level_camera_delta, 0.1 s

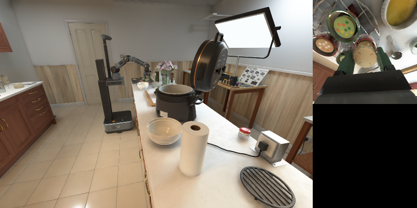R -146 435 1999, 0 100 0, 96 0 -28, 60. Base. Camera 545, 0 40 92, 100 1 0

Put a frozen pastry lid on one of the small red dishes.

R501513500500500500498 B500500500
